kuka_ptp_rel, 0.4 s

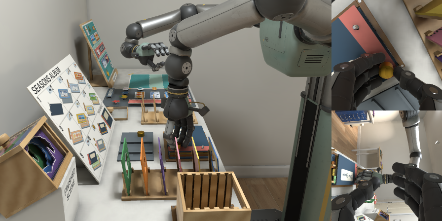R joints 89 33 -106 63 -58 96 17, 530 -92 229, -55 84 -1, -1 0 100, 20, tips 0 -20 145, 23 18 146, 0 18 147, -23 18 147. L joints 112 43 -126 106 -66 9 20, 512 268 47, 0 1 -100, 64 77 1, 20, tips 0 19 144, 23 -11 145, 0 -19 147, -23 -14 145. Torso joints 724. Base. Camera 629 1123 471, -9 -93 -35, -100 9 1

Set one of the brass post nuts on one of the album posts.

R: PTP_REL {A1 0.01, A2 0.03, A3 -0.05, A4 0.01, A5 0.05, A6 0.04, A7 -0.01}
R: GRIP(19.8)
L: PTP_REL {A1 0.89, A2 -0.87, A3 -1.43, A4 0.29, A5 1.17, A6 0.14, A7 -50.67}
L: GRIP(5.2)
